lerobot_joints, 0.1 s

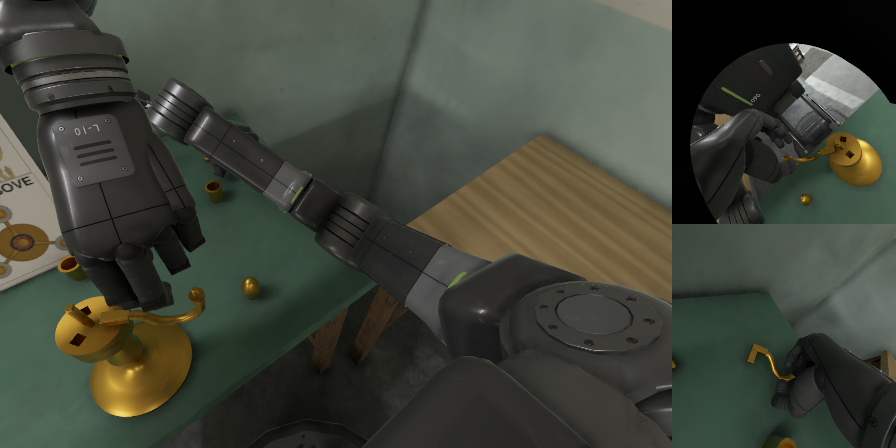R joints 60 13 -33 74 -3 -108 77, 637 -243 7, 0 0 -100, 47 -88 0, 11, tips 17 28 106, 18 65 107, 6 43 74, -10 40 66, -21 39 60. L joints 112 4 -82 85 139 -109 -99, 333 -32 230, 0 0 -100, 98 -19 0, 24, tips 15 -27 125, 24 -66 126, 6 -66 125, -10 -40 66, -21 -39 59. Torso joints 184. Base. Head -39 45. Camera 136 -52 499, 42 -44 -79, -62 -78 10
{"right_j1.pos": 60.0, "right_j2.pos": 13.1, "right_j3.pos": -33.3, "right_j4.pos": 73.8, "right_j5.pos": -3.3, "right_j6.pos": -107.7, "right_j7.pos": 77.0, "right_grip.pos": 11, "right_thumb_x.pos": 17.5, "right_thumb_y.pos": 28.4, "right_thumb_z.pos": 106.1, "right_index_x.pos": 17.7, "right_index_y.pos": 65.2, "right_index_z.pos": 107.4, "right_middle_x.pos": 6.4, "right_middle_y.pos": 43.5, "right_middle_z.pos": 74.4, "right_ring_x.pos": -9.5, "right_ring_y.pos": 40.2, "right_ring_z.pos": 65.6, "right_little_x.pos": -21.0, "right_little_y.pos": 38.9, "right_little_z.pos": 59.5, "left_j1.pos": 111.8, "left_j2.pos": 4.1, "left_j3.pos": -81.9, "left_j4.pos": 85.4, "left_j5.pos": 139.1, "left_j6.pos": -108.6, "left_j7.pos": -98.6, "left_grip.pos": 25, "left_thumb_x.pos": 15.0, "left_thumb_y.pos": -27.3, "left_thumb_z.pos": 124.7, "left_index_x.pos": 24.2, "left_index_y.pos": -65.8, "left_index_z.pos": 125.9, "left_middle_x.pos": 6.3, "left_middle_y.pos": -66.5, "left_middle_z.pos": 125.2, "left_ring_x.pos": -10.0, "left_ring_y.pos": -39.9, "left_ring_z.pos": 66.1, "left_little_x.pos": -21.1, "left_little_y.pos": -39.4, "left_little_z.pos": 59.3, "t1.pos": 184.5, "forward.pos": 0.0, "left.pos": 0.0, "turn_left.pos": 0.0, "pan.pos": -39.0, "tilt.pos": 45.3}

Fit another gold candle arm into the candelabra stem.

{"right_j1.pos": 59.3, "right_j2.pos": 12.8, "right_j3.pos": -33.3, "right_j4.pos": 72.7, "right_j5.pos": -3.8, "right_j6.pos": -106.6, "right_j7.pos": 77.9, "right_grip.pos": 5, "right_thumb_x.pos": 17.5, "right_thumb_y.pos": 33.4, "right_thumb_z.pos": 106.1, "right_index_x.pos": 17.7, "right_index_y.pos": 60.2, "right_index_z.pos": 107.4, "right_middle_x.pos": 6.4, "right_middle_y.pos": 43.5, "right_middle_z.pos": 74.6, "right_ring_x.pos": -9.6, "right_ring_y.pos": 40.3, "right_ring_z.pos": 64.9, "right_little_x.pos": -20.8, "right_little_y.pos": 38.8, "right_little_z.pos": 59.6, "left_j1.pos": 111.8, "left_j2.pos": 4.1, "left_j3.pos": -81.9, "left_j4.pos": 85.4, "left_j5.pos": 139.1, "left_j6.pos": -108.6, "left_j7.pos": -98.6, "left_grip.pos": 24, "left_thumb_x.pos": 15.1, "left_thumb_y.pos": -27.2, "left_thumb_z.pos": 124.7, "left_index_x.pos": 24.2, "left_index_y.pos": -65.8, "left_index_z.pos": 125.9, "left_middle_x.pos": 6.2, "left_middle_y.pos": -66.2, "left_middle_z.pos": 125.9, "left_ring_x.pos": -10.1, "left_ring_y.pos": -39.8, "left_ring_z.pos": 66.0, "left_little_x.pos": -20.8, "left_little_y.pos": -39.3, "left_little_z.pos": 59.3, "t1.pos": 184.5, "forward.pos": 0.0, "left.pos": 0.0, "turn_left.pos": 0.0, "pan.pos": -39.0, "tilt.pos": 45.3}
